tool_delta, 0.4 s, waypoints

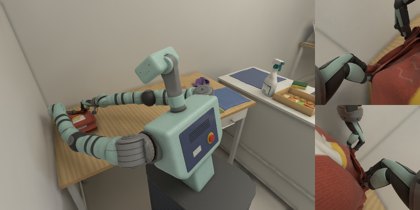R -514 674 996, -48 86 18, -80 -51 30, 1, tips 13 31 105, 18 44 106, 1 44 105. L -631 676 940, -19 94 29, 52 34 -79, 0, tips 14 -32 105, 18 -44 106, 4 -40 104. Base. Camera 1523, -2 55 84, 100 4 0

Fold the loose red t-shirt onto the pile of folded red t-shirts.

R498501501499500500501t500496499i500508499m502509500 L499497501501501500501t499506499i500492499m500488500 B500500500
